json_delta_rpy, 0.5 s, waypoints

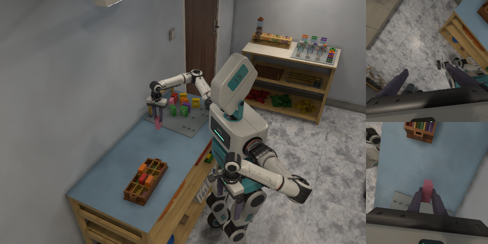R 315 -522 207, 0 -1 -100, 74 -68 0, 29. L 330 399 376, 0 0 -100, 0 -100 0, 128. Base. Camera 830 1096 1481, -31 -73 -61, -91 41 -2

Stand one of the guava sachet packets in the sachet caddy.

{"right": {"position": {"x": 115.5, "y": 164.4, "z": -2.4}, "rotation": {"roll": 0.3, "pitch": -0.2, "yaw": -1.6}, "grip": 0.21}, "left": {"position": {"x": -0.1, "y": 0.0, "z": -0.1}}}
